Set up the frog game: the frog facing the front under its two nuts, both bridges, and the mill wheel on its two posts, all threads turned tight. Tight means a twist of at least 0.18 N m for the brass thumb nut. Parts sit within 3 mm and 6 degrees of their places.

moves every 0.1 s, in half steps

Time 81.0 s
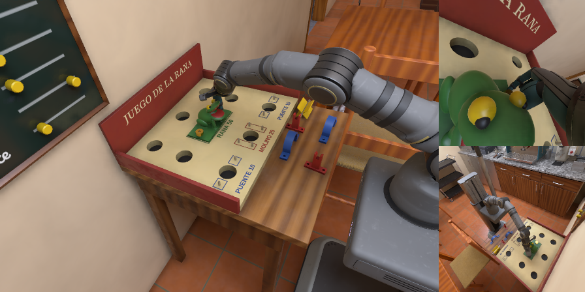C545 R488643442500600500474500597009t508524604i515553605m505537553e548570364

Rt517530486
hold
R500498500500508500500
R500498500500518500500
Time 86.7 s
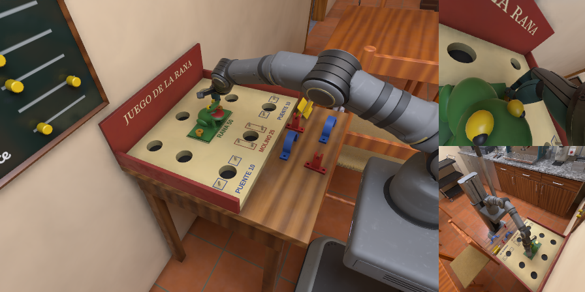C545 R486641443498600501477499597000t520545599i513551606m506537556e548570364

R506486498t493470506i500514499m499500506
R506482498t493468505
R502480500t495474501
R500476500t498489500
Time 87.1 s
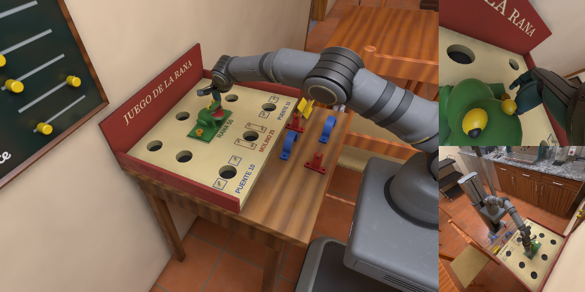C545 R487639443499600500477499597026t512512605i513564605m505536562e548569363

R502480502t500499500i500501500
Rt501504500
Rt501504500
hold
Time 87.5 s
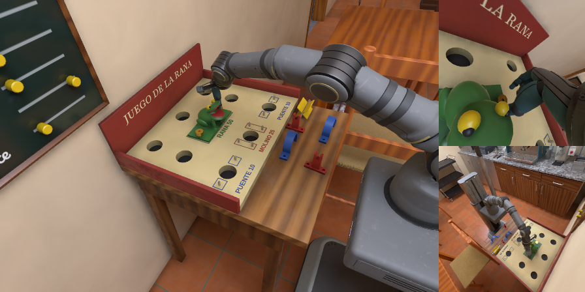C545 R487636443499600500477499597026t513512604i513565605m505537562e549568363

R500500500
hold
R500490500i500501500
R502464500
R508438495500502500500
R517420489500506500500
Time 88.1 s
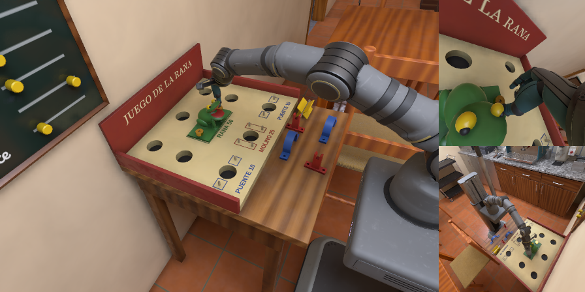C545 R487632443499600500477499597026t513513604i513566605m505537562e549566363

R532420477500512500500
R549434464500518500500
R566456451500524500500
R584482439500530500500
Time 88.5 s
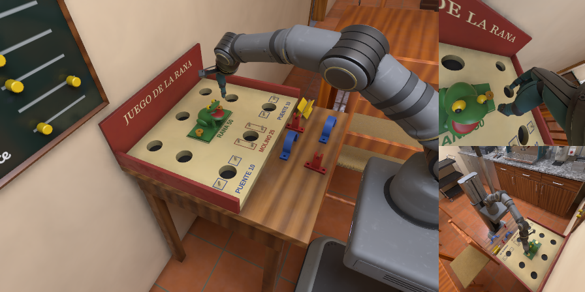C545 R493621438498600501485499599026t513513604i513566605m505537562e553556356

R597506428498536498500
R608522422498540498500
R614532417498542498500
R616536415500542498500
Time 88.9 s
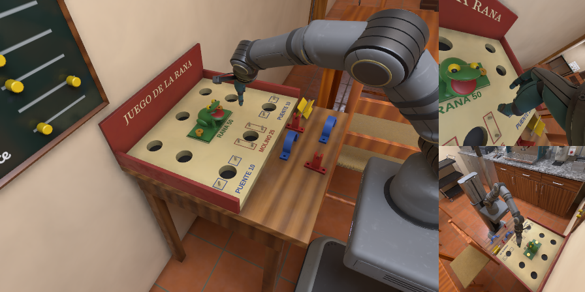C545 R509623426499600501505500600026t513513604i513566605m505537562e557547343

R618536415500544498500
R618536415500544498500
R616536417498544498500
R610536419498542498500
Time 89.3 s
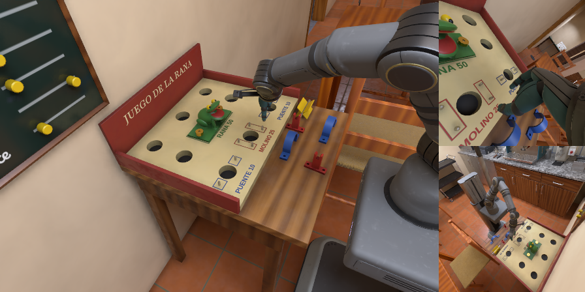C545 R527629412499600501528500596026t513513604i513566605m505537562e563542332

R601532426498538498500
R584526439500530498500
R561518457500522498500
R536510475
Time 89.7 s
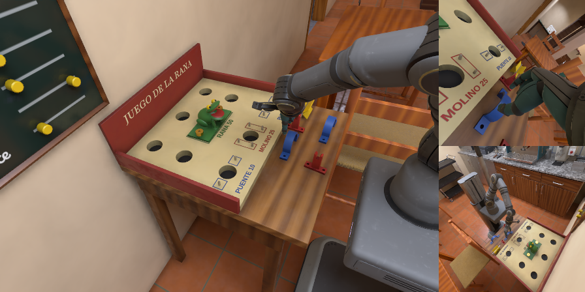C545 R541633402499600500545500589026t513513604i513566605m505537562e567540325

hold
R506502498
hold
hold
hold
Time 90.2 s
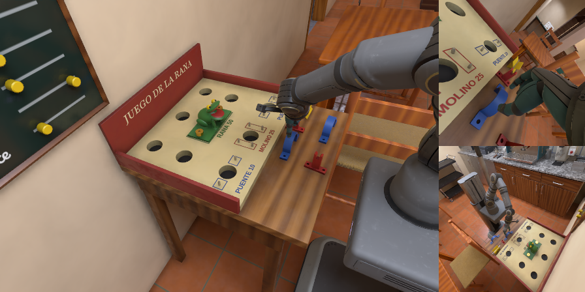C545 R543634400500600500547500588026t513513604i513566605m505537562e568539324

hold
R498500502
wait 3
R500500502
Rt500498500i500502500m500500502
Rt500492501i501509501m500502515
Rt500484501i503517501m499514533
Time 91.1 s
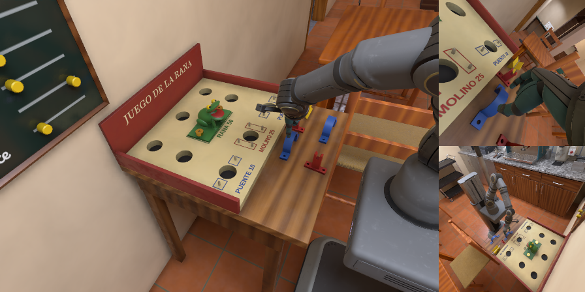C545 R543634401500600500547500588030t513510605i513569606m505536567e567540324

Rt500481499i504518499m498541538
Rt500485498i504512498m499550526
Ri502506498
Rm500519501
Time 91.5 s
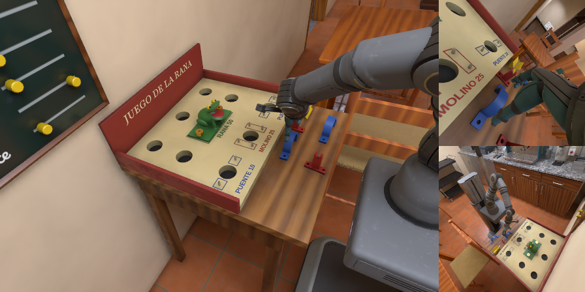C545 R543634401500600500547500588081t513491604i517585605m503583606e567540324

hold
hold
R500520500500502500500t500502501i501501500m500498500
R500540500
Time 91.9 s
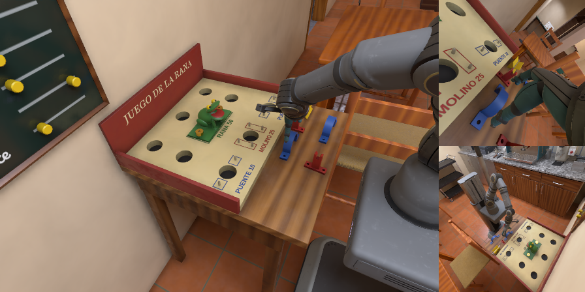C545 R543634401500600500547500588081t513490603i517586605m503589606e567540324

R500550502
R500550502m500499499
R502544502498500500500
R502538500
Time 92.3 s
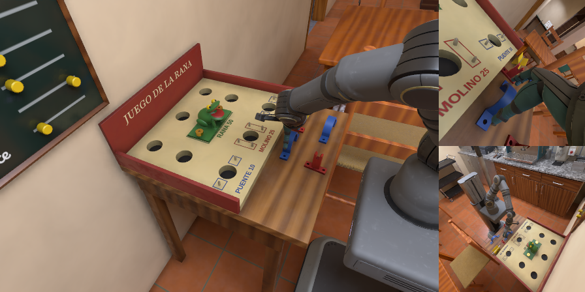C545 R543642401500600500548500588081t513492604i518587605m503587605e561544324

hold
R500514500
hold
hold
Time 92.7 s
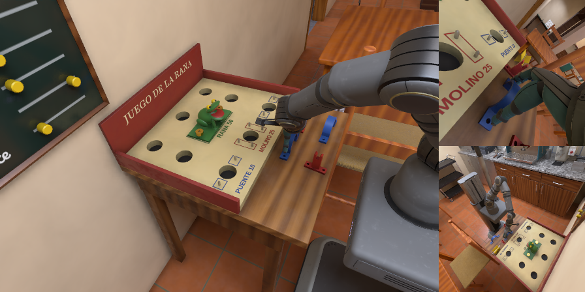C545 R543645400500600500548500588081t513492604i518587605m503587605e559545325

R500500502
hold
Rt500504500i500498500m500496500
Rt500506500i500496500m500494500
Rt500506500i500495500m500494500
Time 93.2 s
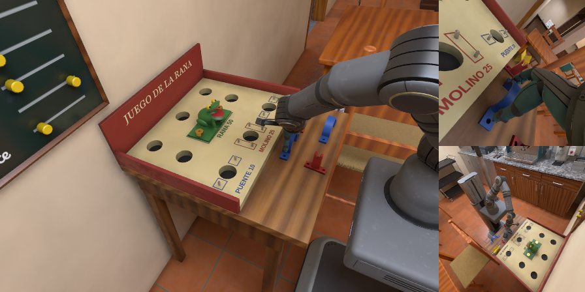C545 R543645400500600500548500588074t513497604i518583605m503583605e559545325

Rt500506500i500495500m500494500
Rt500506500i500495500m500494500
Rt500506500i500495500m500499500
Rt500501500i500498500
Rt500509501i500496501m500497501
Rt500517500i499490501m500493500
Rt501523499i499485501m500491500
R500496502
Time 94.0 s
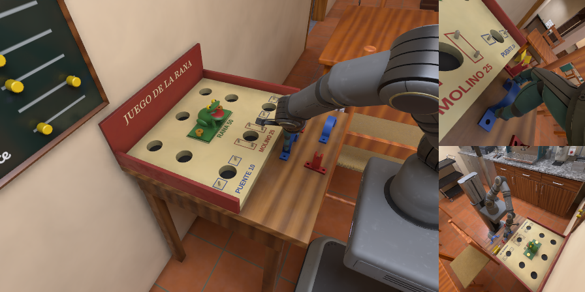C545 R543645400500600500548500588063t513503605i518578606m503578605e559545325

R498476500i500486500
R494452498t501522498
R483432491
R469424482
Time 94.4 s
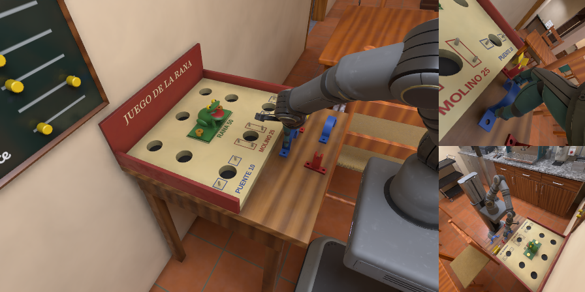C545 R542640400500600500548500588062t513503605i518577606m503578605e563543324

R446434470
R427450459
R406470449
R393486440
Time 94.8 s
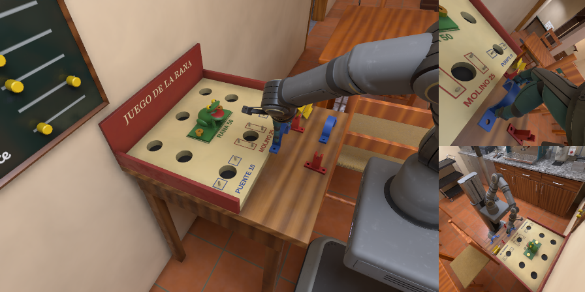C545 R532631395500600500548500588062t513503604i518578606m503578605e566541322

R385496435
R383502433
R383502433
R383502433
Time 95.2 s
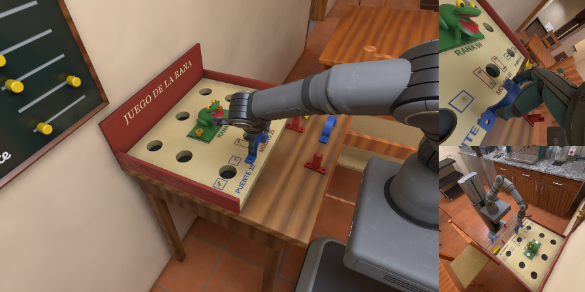C545 R514631384500600500548500588062t513503604i518578606m503578605e559548318

R387502434
R397504442
R422512456500498500500
R450518472
